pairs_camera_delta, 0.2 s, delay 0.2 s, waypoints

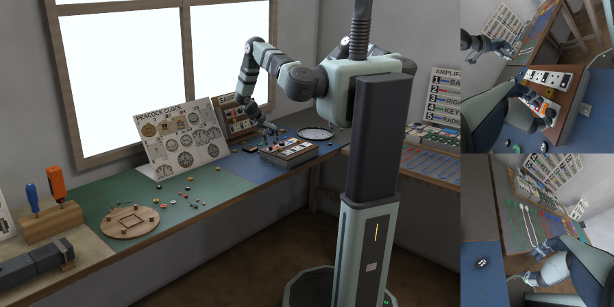R 517 -122 1971, 2 92 40, 97 8 -22, 32, tips 13 17 105, 20 62 105, 6 61 105, -8 34 55. L 188 -51 1884, 2 92 40, -95 15 -29, 28, tips 13 -19 104, 20 -60 106, 5 -60 105, -8 -34 56. Base. Camera 800, -2 -92 -40

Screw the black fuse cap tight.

R: position x=+0 y=+0 z=+0 grip=+1 thumb thumb_x=+0 thumb_y=+0 thumb_z=+0 index index_x=+0 index_y=+0 index_z=+1 middle middle_x=+0 middle_y=+0 middle_z=+0 ring ring_x=+0 ring_y=+0 ring_z=+0 | L: position x=+0 y=+17 z=+7 rotation rx=+0.0 ry=+0.4 rz=+0.3 grip=+1 thumb thumb_x=+0 thumb_y=+1 thumb_z=+0 index index_x=+0 index_y=+0 index_z=+0 middle middle_x=+0 middle_y=+0 middle_z=+0 ring ring_x=+1 ring_y=+0 ring_z=+0 | base forward=+0 left=+0 turn_left=+0.0
